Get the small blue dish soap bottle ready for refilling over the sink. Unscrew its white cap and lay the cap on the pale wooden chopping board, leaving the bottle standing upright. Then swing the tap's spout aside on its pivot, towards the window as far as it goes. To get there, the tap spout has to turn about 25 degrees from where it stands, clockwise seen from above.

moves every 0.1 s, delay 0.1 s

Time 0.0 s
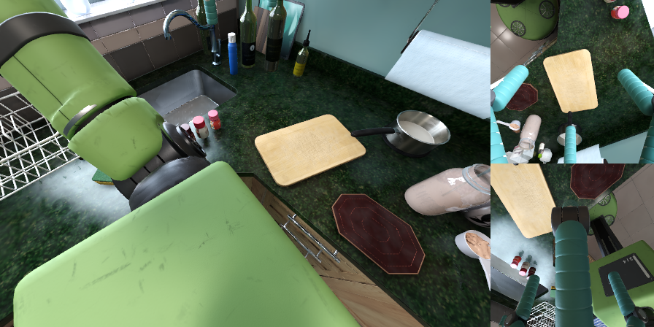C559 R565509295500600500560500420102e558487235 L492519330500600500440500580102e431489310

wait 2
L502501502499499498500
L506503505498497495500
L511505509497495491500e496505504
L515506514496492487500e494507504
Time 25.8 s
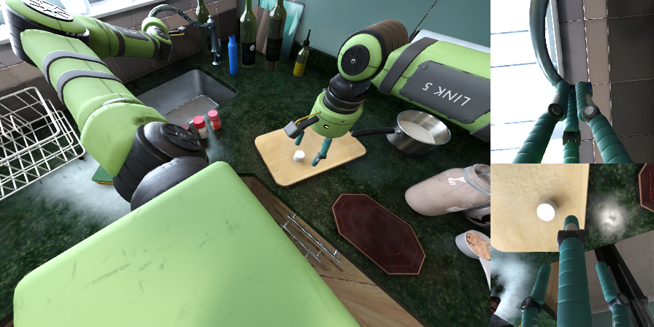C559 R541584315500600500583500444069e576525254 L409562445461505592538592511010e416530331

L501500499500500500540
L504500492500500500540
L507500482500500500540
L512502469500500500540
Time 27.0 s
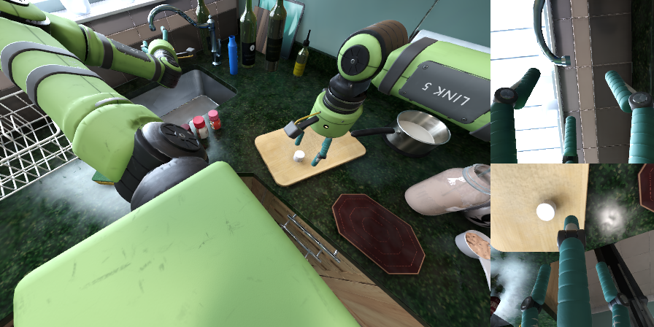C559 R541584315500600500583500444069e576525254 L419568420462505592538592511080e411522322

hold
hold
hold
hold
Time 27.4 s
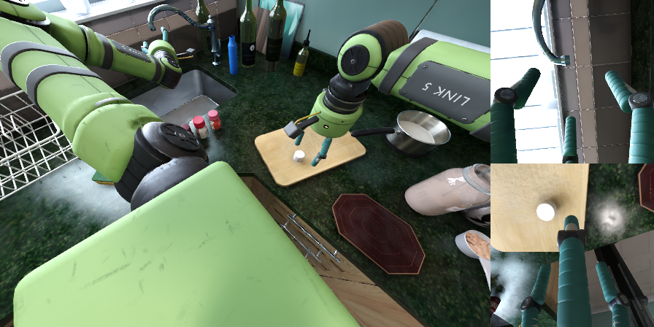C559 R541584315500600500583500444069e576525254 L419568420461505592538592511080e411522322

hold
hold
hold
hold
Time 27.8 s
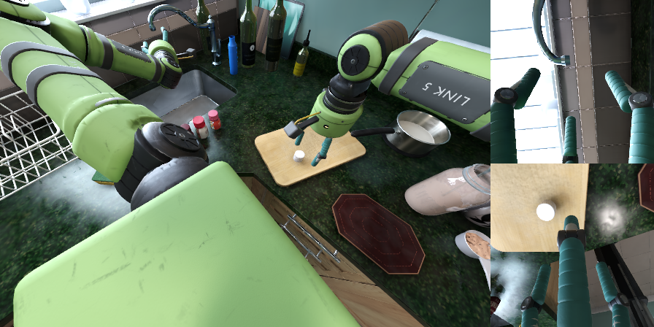C559 R541584315500600500583500444069e576525254 L419568420461505592538592511080e411522322

done
